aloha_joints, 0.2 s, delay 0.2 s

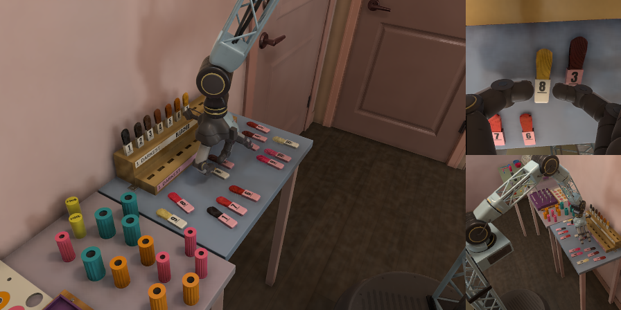R joints 8 64 4 91 -13 26 120, 753 -77 826, -2 -4 -100, -42 -91 4, 23, tips 0 -24 158, 30 123 159, 0 22 160, -30 124 157. Torso joints 678. Camera 582 703 1464, 13 -79 -60, -98 -19 5
[0.146, 1.109, 0.071, 1.596, -0.234, 0.461, 2.101, 0.15, 0.000, -0.024, 0.158, 0.030, 0.123, 0.159, 0.000, 0.022, 0.160, -0.030, 0.124, 0.157, 0.678]

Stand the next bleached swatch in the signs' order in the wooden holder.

[0.141, 1.139, 0.064, 1.580, -0.231, 0.443, 2.100, 0.15, 0.000, -0.024, 0.158, 0.030, 0.125, 0.156, 0.000, 0.022, 0.160, -0.030, 0.125, 0.156, 0.678]
